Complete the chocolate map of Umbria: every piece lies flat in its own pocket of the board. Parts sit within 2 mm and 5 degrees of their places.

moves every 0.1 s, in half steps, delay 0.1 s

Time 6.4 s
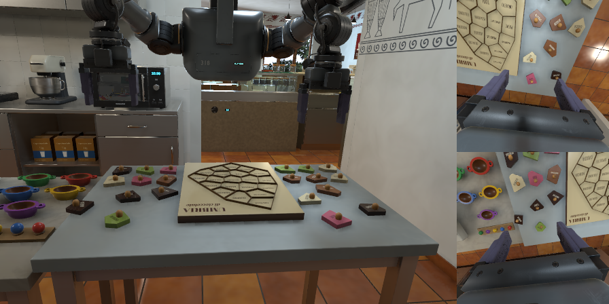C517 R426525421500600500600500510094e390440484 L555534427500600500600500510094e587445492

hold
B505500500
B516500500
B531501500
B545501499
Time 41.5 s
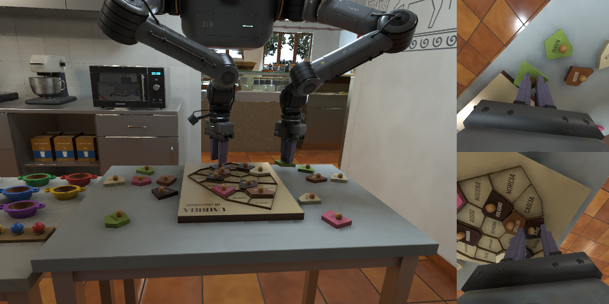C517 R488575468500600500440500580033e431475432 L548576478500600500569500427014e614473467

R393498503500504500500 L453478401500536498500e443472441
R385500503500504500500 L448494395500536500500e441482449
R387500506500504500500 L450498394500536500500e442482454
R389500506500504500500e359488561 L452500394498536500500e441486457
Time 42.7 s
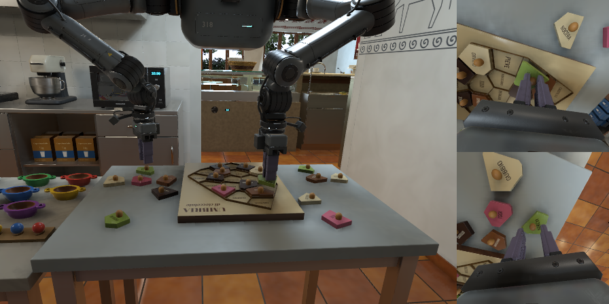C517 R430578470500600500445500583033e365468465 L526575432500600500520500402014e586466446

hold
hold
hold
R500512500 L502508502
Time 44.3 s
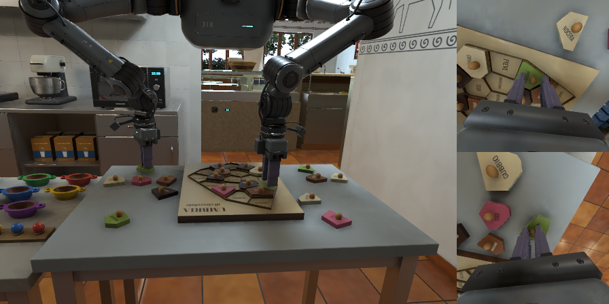C517 R430582470500600500445500584014e366470464 L526578432500600500520500402033e586468446

R557440473500520500500 L540480463
R582458459500528502500e572504415 L556490446
R593478454502532502500e596512407 L564496435
R598492451500534500500e602514421 L568500434
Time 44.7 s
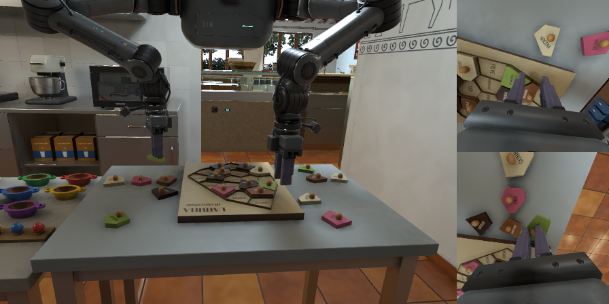C517 R443570463500600500460500591014e374469454 L535574423500600500520500402033e590464447

R598498451500536500500e598520438 L568500434
R595500452500534500500e594518450 L566500436
R593500454500532500500 L568500436498502500500
R575506462500528500500 L566506438
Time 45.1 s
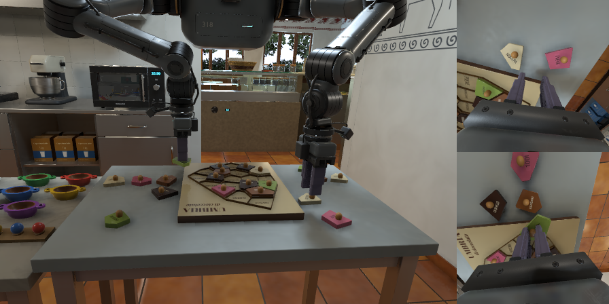C517 R465570452500600500484500599014e396472439 L550574408500600500520500402033e594461449

R554514474500520500500 L559514443
R528522485498510500500 L539520459e483508492
R509526494 L526522475
R500520500 L511516488
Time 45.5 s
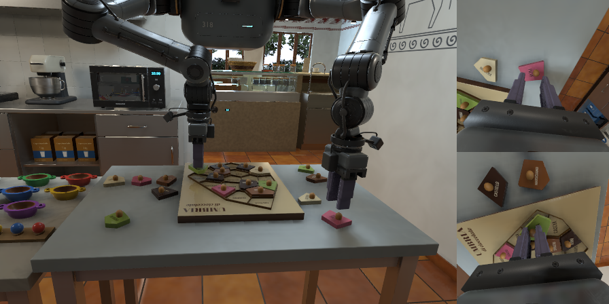C517 R475574447500600500497500600014e408476436 L562577397500600500519500402033e593462448

R500508500500500498500
R500502500 L500502498
hold
hold
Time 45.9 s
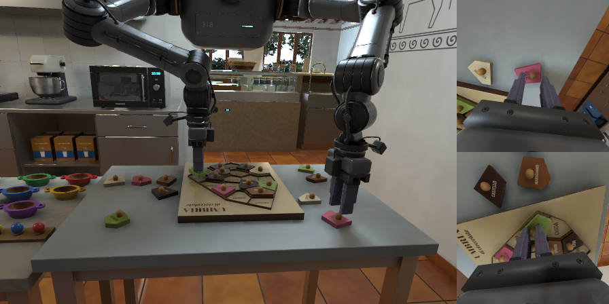C517 R475575447500600500497500600014e408477436 L563579396500600500519500402033e591464448

hold
R500508500500502500500 L498510500
R498516500 L498520500
R498518502 L498526502
R500516500500500500519 L500524500500500500478
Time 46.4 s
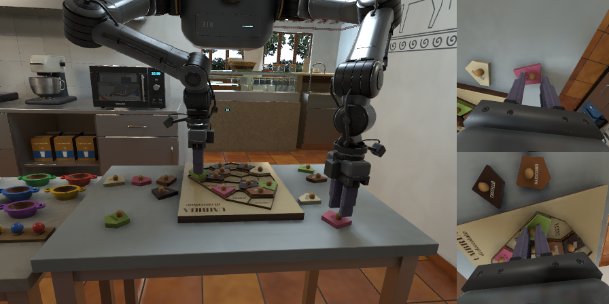C517 R475577447500600500498500600014e408478437 L562581396500600500519500402033e590465448

L500514500
R500504500
hold
hold
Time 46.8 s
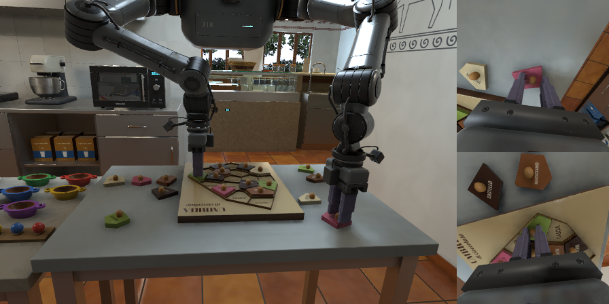C517 R475580447500600500498500600014e408480437 L562584396500600500519500402032e589467448

hold
R500496500 L500498500
R500484500 L500478502
R498474500 L497456505500502500496
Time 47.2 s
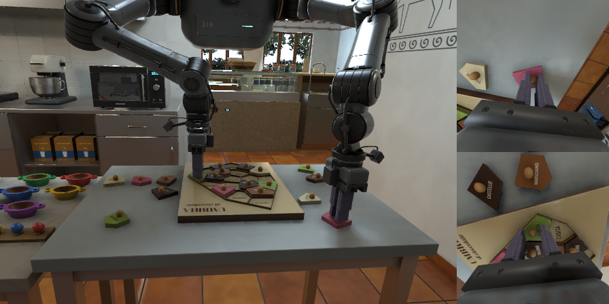C517 R475579447500600500498500600033e408480437 L562584397500600500519500402014e589467448

R490474500 L483440523500508500500
R479480502 L463440550502514500500
R467490503500502502500 L449458571502520500500e525462507
R462496505 L440478582500524500500e515476505
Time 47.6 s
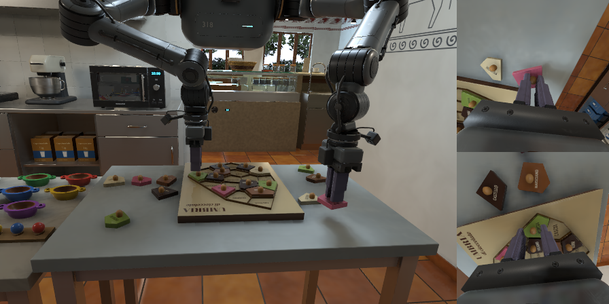C517 R472574447500600500498500600033e405477437 L558573402500600500514500401014e596460449

R460500504 L438492585500524500500e504492501
R462502505 L437498587502524500500e495500497
R463500503500502500500 L437500587502526500500e487504493
R463500503 L437502587500526500500e483510492
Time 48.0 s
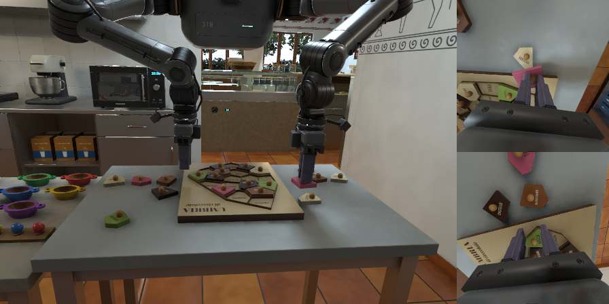C517 R464574448500600500499500600033e397475440 L545570421500600500496500400014e597456450

R461500502 L438502585500524500500e476512489
R460502504 L440500582502524500500e468510485
R463506503500502500500 L454506566502520500500e470514488
R467512503 L466514546500514500500e473516490
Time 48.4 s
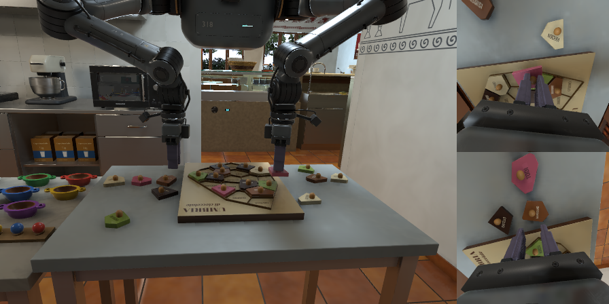C517 R456574449500600500500500600033e389473444 L531570439500600500476500403014e592459447

R477518503 L481522525
R485522501 L494526511500502500500
R494516499 L502518502
R498508500 L500508500
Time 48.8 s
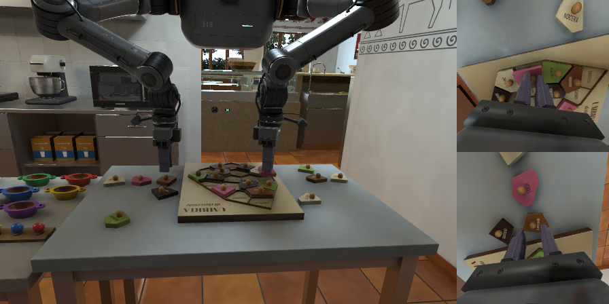C517 R450578449500600500500500600033e384474447 L527574446500600500470500405014e587463446

hold
L500500498
hold
hold
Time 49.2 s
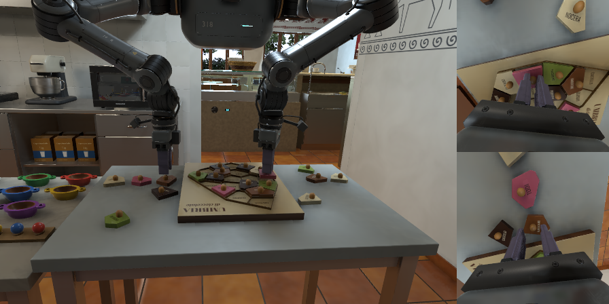C517 R450579449500600500500500600033e384474447 L527575446500600500470500405014e587463446

R500510500 L498508500
R500522502 L498516500
R500528502e507508497 L498518500
R500524500500500500478 L500518500500500500519
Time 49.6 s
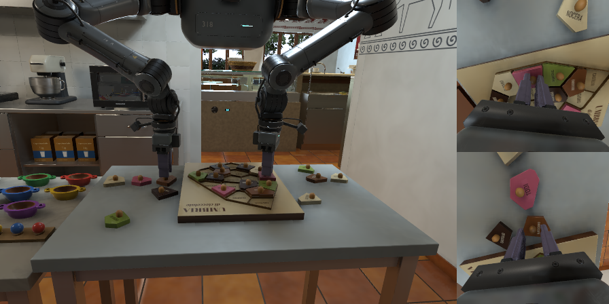C517 R450582450500600500501500600033e385475448 L526578446500600500470500405014e587465446

R500512498
hold
R500500500
hold
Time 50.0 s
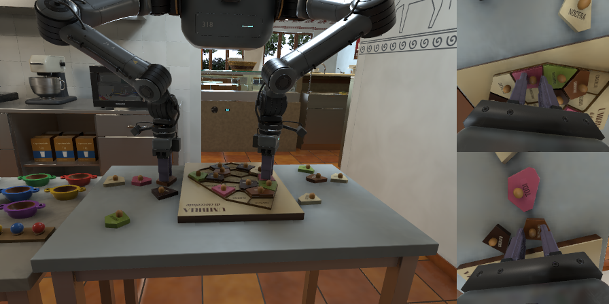C517 R450584449500600500501500600029e386476447 L526579446500600500470500405033e586466446

hold
R500496500 L500498500
R502478500 L502486500
R509458498500500500496 L508474502
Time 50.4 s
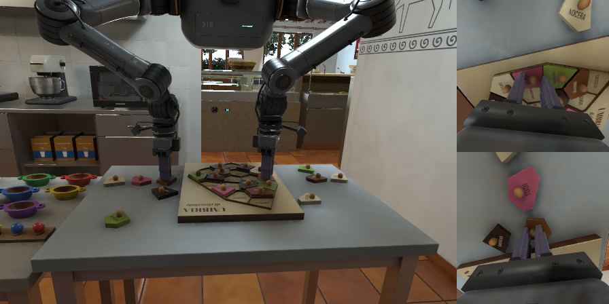C517 R450583450500600500501500600014e386476447 L526579446500600500470500405033e586466446

R535442497500496500500 L529474506
R566438497500492500500 L554482513500498500500
R593456496502488500500 L580490520e569474530
R607478495502486500500 L591496525500498500500e584490550
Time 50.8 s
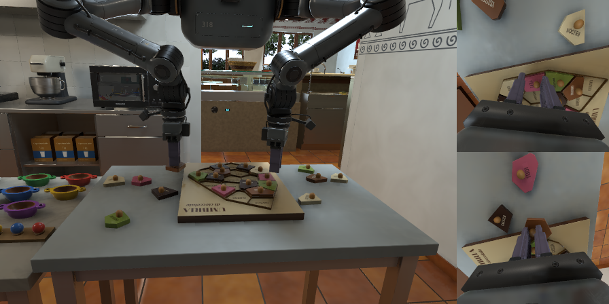C517 R460571449500600500496500600014e390473443 L535574448500600500471500404033e593462449

R613492495500486500500e617506455 L597500526e596502569
R615498497500486500500e625490458 L598502528502496500500e593500576
R613500495500486500500e622488470 L595500525e589502585
R612500492500486500500e615498485 L595500525500498500500
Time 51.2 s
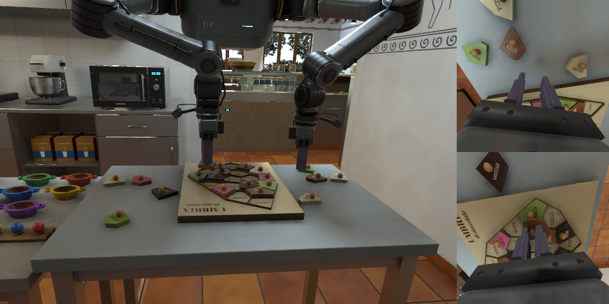C517 R485570448500600500486500599014e416473432 L556574454500600500473500404033e613461462

R609500496500486500500e607504497 L597502526500498500500e575494595
R605500497498486500500e601504504 L597500524500498500500e563496601
R586506497498488498500e582506509 L593506525500496500500
R562514496500492498500 L581514523
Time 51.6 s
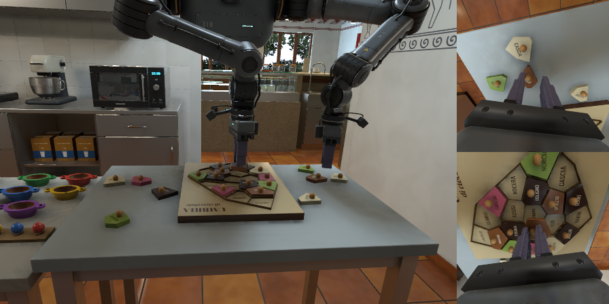C517 R508570447500600500475500597014e440473431 L577574459500600500474500403033e629460483

R531522496 L560520516
R513526498500498500500 L537520510
R500518500 L516516503
R498508500
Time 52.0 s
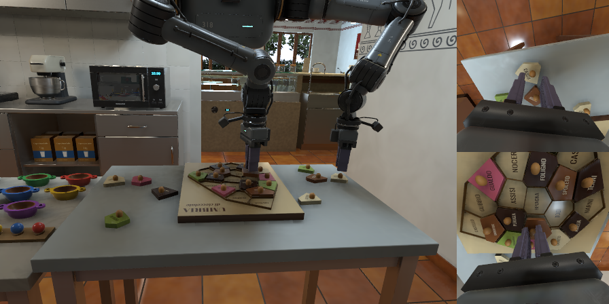C517 R515575446500600500472500596014e449476433 L589578463499600500475500403033e635459495

L500502498
hold
hold
hold
R500508500 L498512502
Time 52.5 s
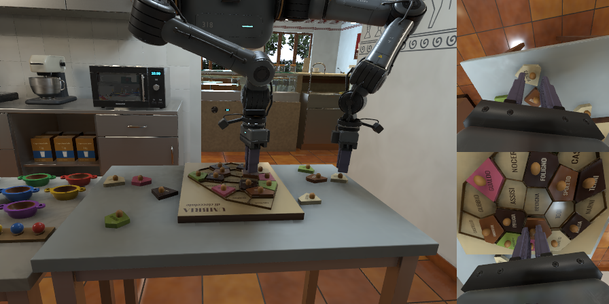C517 R514575446500600500472500596014e449476433 L589579462500600500475500403033e635459495

R502516500 L498522502
R502518502 L500526502
R500516500500500500519 L502524500498498500478
R500510500 L500516502
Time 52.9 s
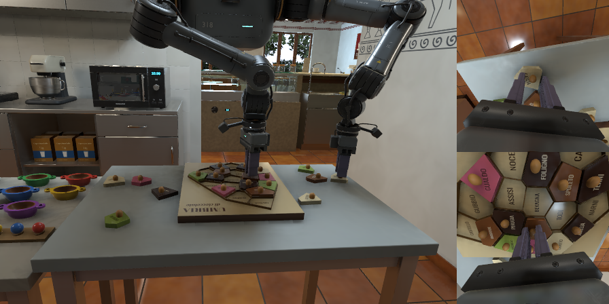C517 R514579446500600500472500596014e449478434 L589583463500600500475500403033e634461494

L500506502500500500500
hold
hold
hold
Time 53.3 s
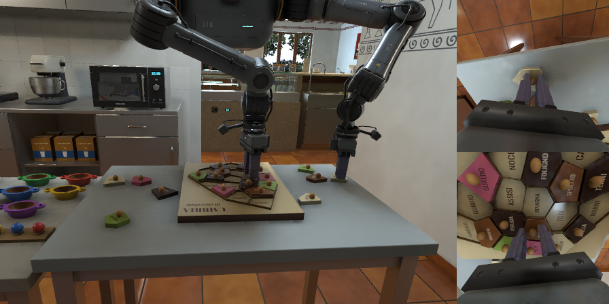C517 R514579446500600500472500596033e450478434 L589585463500600500476500403014e633462493

R500498500 L500496500
R498486500 L498476500500500500496
R492474498 L490456498
R470474498500498500500 L462442496
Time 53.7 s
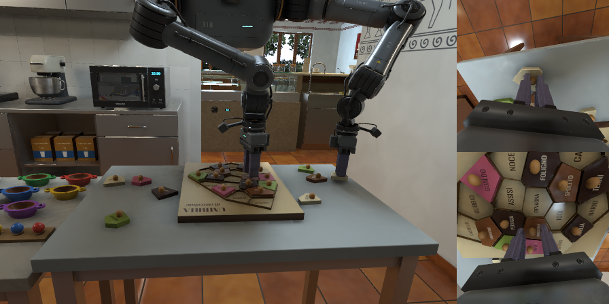C517 R514577446500600500472500596033e449478434 L589581463500600500476500403014e634461494

R441482500 L431440496500502500500
R414490499500498500500e423484486 L401458496502504500500
R400496498500498500500e408486491 L385478495502504500500
R394500499500498500500e402488498 L378492496500504500500
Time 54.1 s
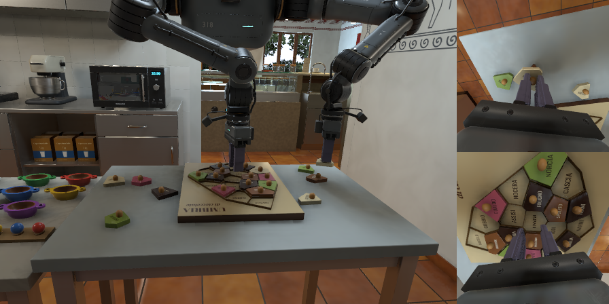C517 R500574446500600500471500596033e438474431 L572570462500600500474500403014e632460488

R396502501500496500500e402482502 L378498496500506500500
R398502502 L378500496
R396500499500498500500 L378500496500504500500
R396500499502498500500 L378502498500504500500
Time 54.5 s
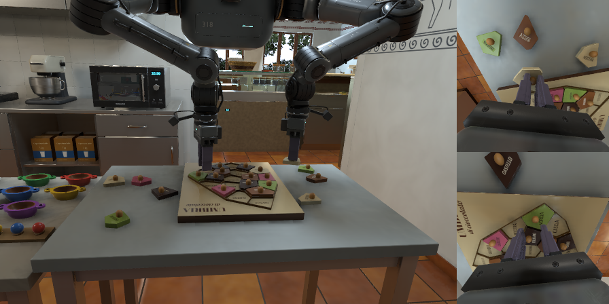C517 R477574446500600500469500595033e416471432 L545570461500600500471500404014e614467465

R398500500500496500500 L378500496500504500500e380526429
R398500500 L378500496500504500500e378520438
R396500501500498500500 L378500496500504500500e375516450
R398500502502498500500 L380500496500506500500e368496455
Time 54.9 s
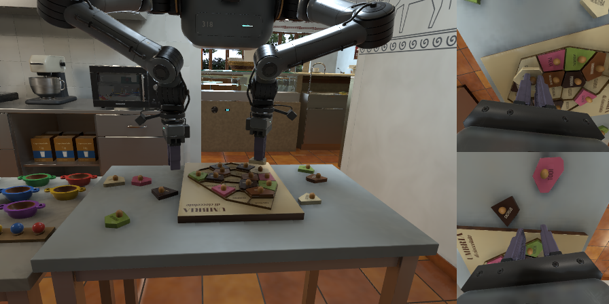C517 R454574446500600500467501594033e393467439 L518570460500600500468500405014e589473449

R398500500500496500500 L380498496e370492467
R398500498 L381498494500504500500e379502484
R398502502500498500500 L386502497502504500500e380488490
R402508500 L407506497500504500500e401484496
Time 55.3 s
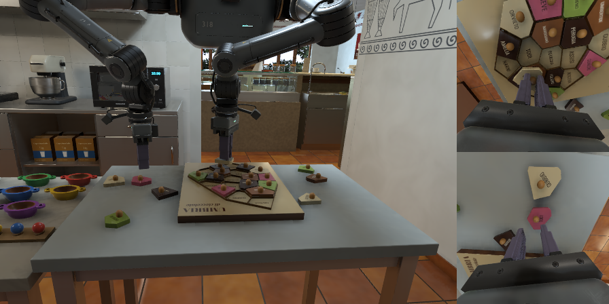C517 R432574446500600500465500594033e373461453 L492570459500600500464500407014e560473442

R411512498500498500500e444496572 L433512497e431500506
R434520501 L465522499500502502500
R459522502500498500500 L490526500
R484514497 L500518498
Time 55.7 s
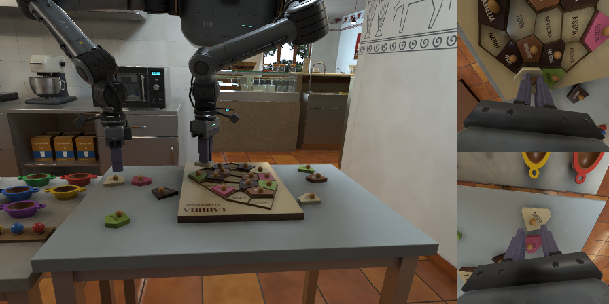C517 R414577446500600500463500593033e361459467 L479574459500600500463500407014e544473443

R496506499 L500508498
R500504500
R500502500
hold
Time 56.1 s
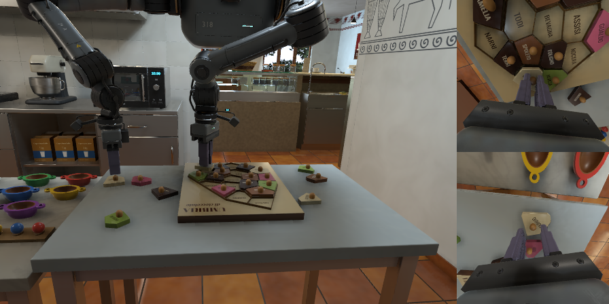C517 R413579446500600500463500593033e361460468 L480575459500600500463500407014e544474443

hold
R500510500 L500508500
R498522500 L500516500500502500500
R500526502 L502518500
R500524502500500500478 L500516498500502500519
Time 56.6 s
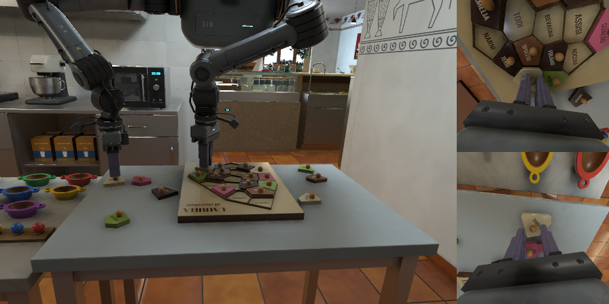C517 R413581446500600500463500593033e361461468 L480577459500600500462500407014e544475444

R500514500 L500512498
R500504500
hold
hold
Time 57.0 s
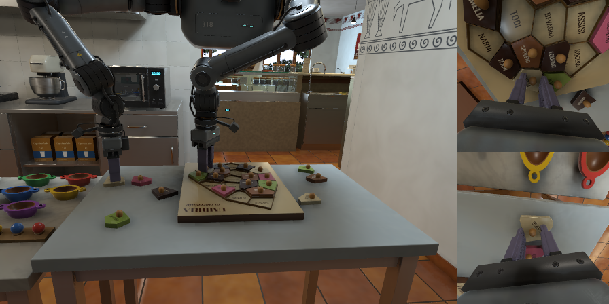C517 R413584446500600500463500593033e362463467 L480580459500600500461500408033e543476444

hold
R500496500 L500496500
R502478498 L502484500
R509456496500502500496 L508474502
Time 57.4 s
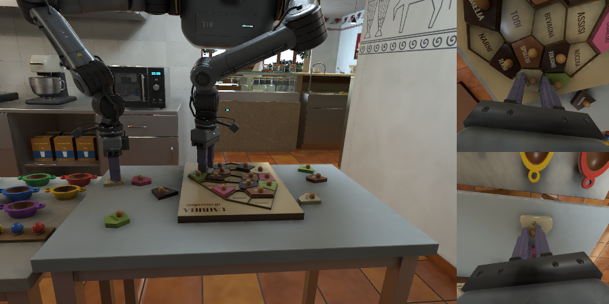C517 R413584446500600500463500593014e362463467 L480579459500600500461500408033e543476444

R535442487500508500500 L531474508500498500500
R566440477500516500500 L558480516500496500500
R594456468500522500500e554500423 L583490521500496500500e569486494
R610478463502526502500 L597498526500496500500
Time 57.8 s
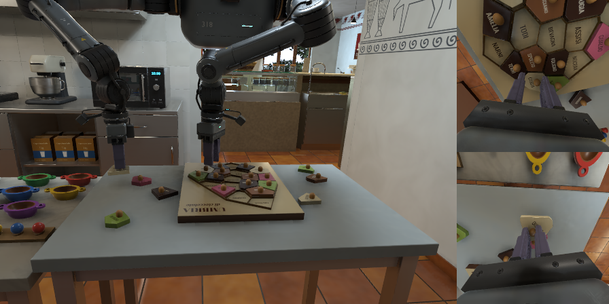C517 R420573443501600500469501595014e363460465 L486574461500600500463500407033e550474443

R616492460502528500500 L603500527500494498500
R618498461500530500500 L602500529500494500500
R616500462500530500500 L600500529500494500500
R618500461500528500500e604518440 L603500527e594488521
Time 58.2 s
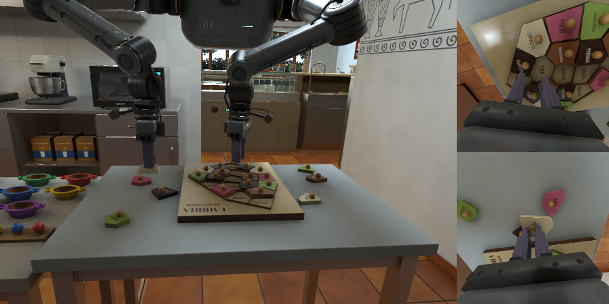C517 R445570435500600500490500599014e382463445 L508574466500600500466500406033e570472443

R616500460500528500500e609516447 L601502527500496500500e596482528
R616500460498528500500e606516458 L602500529500494500500
R616500462498528500500e608518469 L602500529502494500500e615494558
R614500460500528500500e611516478 L600500529502494500500e624504582
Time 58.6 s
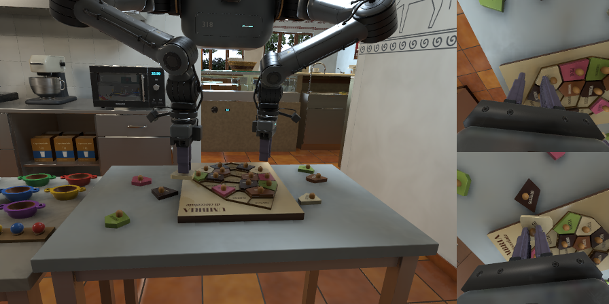C517 R471570426500600500511500599014e406468434 L531574472500600499470499405033e592469449

R614500462500528500500e611514486 L600500529500494500500e626506605
R610500463500526500500e609512494 L600502529500496500500e618502622
R590506471500522500500e590512500 L599508526500496500500e602492629
R562512478498516500500e566512505 L589514522500496500500e578484616
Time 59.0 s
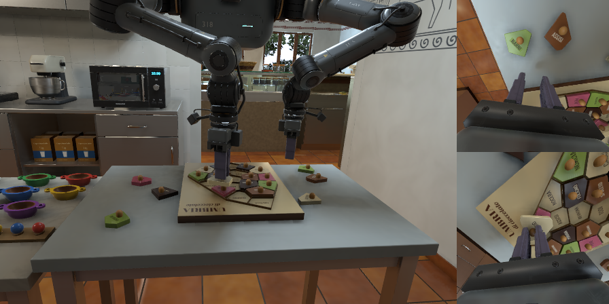C517 R496570418500600500532500595014e430471430 L553574479500600500474500403033e619469472

R531522488498508500500 L564520517500496500500e550490588
R511526494 L538522512e525502558
R500518498 L517514506e508506530
R498508500 L506508501
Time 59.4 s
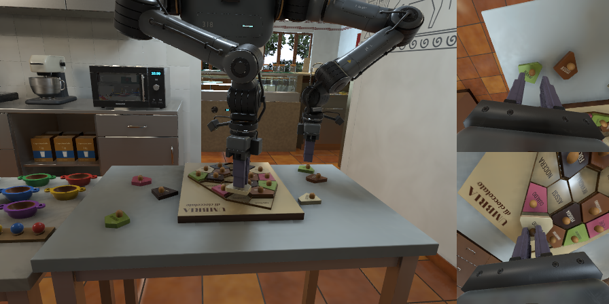C517 R505574415500600500539500592014e441474431 L567578483500600500476500403033e631467491

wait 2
R500500500
hold
R500502500
R500508500500502500500 L498510500
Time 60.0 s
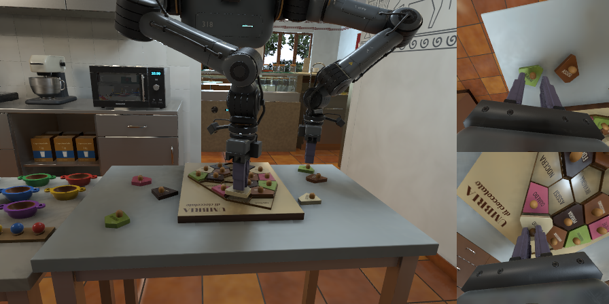C517 R505575415500600500539500592014e441475432 L568579483500600500476500403033e632468493

R500514498 L498522500
R500518498 L500526502
R500518500500500500519 L500524500498500500478
R500512502 L500514500
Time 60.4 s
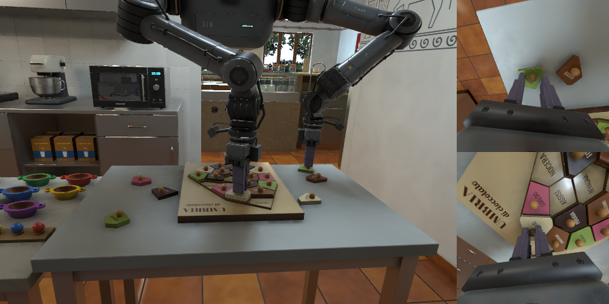C517 R505578415500600500540500592014e442476432 L568583483500600500476500403033e631470492

R500504500
hold
hold
L500500500
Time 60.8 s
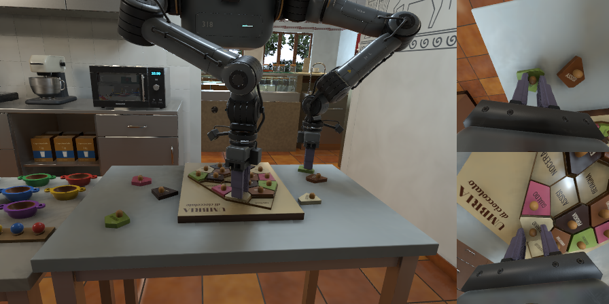C517 R505580415500600500540500592033e442477433 L568584483500600500476499403015e631471492

R500498500 L500496500
R498486500 L498478500500500500497
R494474501 L490458498500502500497
R476472505 L463442492500508500497
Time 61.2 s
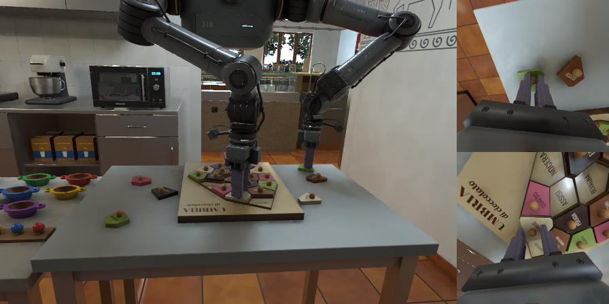C517 R505578415500600500540500592033e442476432 L568582483500600500476500403014e631470492

R453480511 L433440490502516500497e461500421
R430490514 L405458487500522500497
R421496517 L389478484500526498497
R416500522e418490504 L380492486500528498497
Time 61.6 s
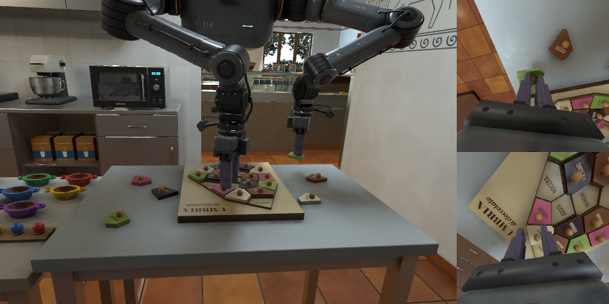C517 R496574417500600499540501592033e431474431 L555571481499600499466499406014e624470478

R416502520 L381498484500530500500
R418502520 L383500484502530500497e360510406
R420500521 L383500484500528500497e352490415
R417500518 L383500482500528500500e351478431
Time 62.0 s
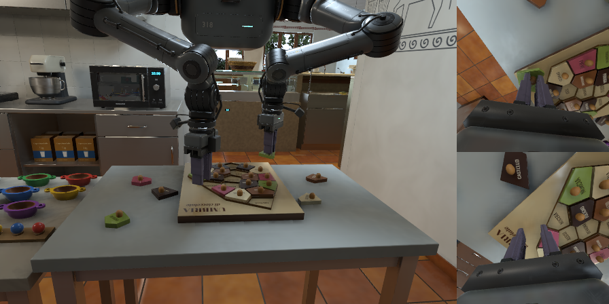C517 R478574421500600500540500592033e413472433 L529570478500600500446500416014e595477454

R418502520 L389500485500528500497e368486455
R423506519 L411504488500522500500e402500478
R429512516500498500500 L434512493500516500497e434508493
R449520512 L466522495500508502497
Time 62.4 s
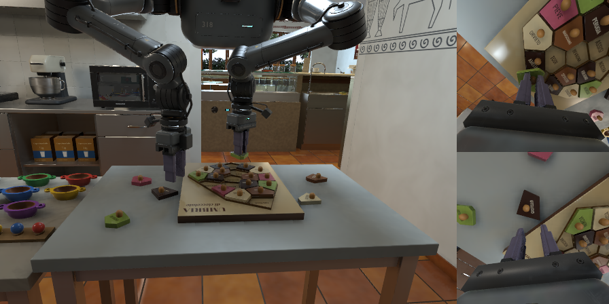C517 R459574425500600499540501592033e396470438 L505570474500600500431500428014e566475443

R468522508 L488526498500504502497
R487516503 L500520500500500500497
R496508501
L500502500500500500500
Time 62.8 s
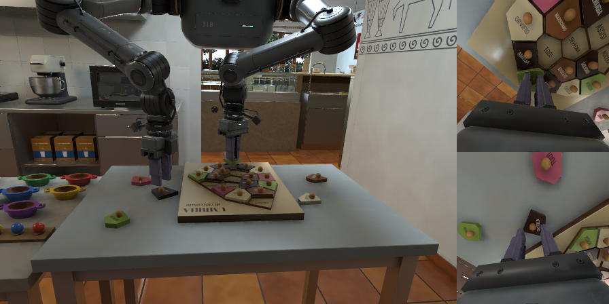C517 R451578428500600500539500592033e390471442 L501575474500600500428500431014e562478444

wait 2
L500500500500500500497
R500502500 L500500500500500500497
R502510500 L502508500500500500497
R502520500 L502516500500500500497
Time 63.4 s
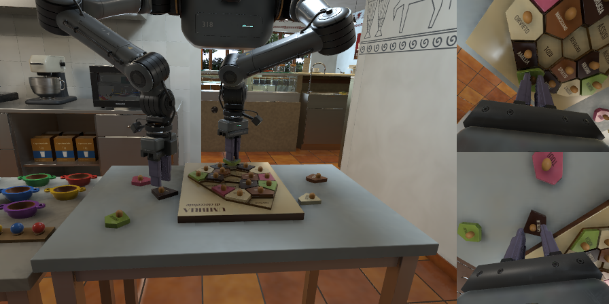C517 R451579427500600500539500592033e390471442 L501575474500600500428500431014e562478444

R502526500 L502518500500500500497
R500524502500500500478 L500516500500500500519
R500514500 L500510500
hold
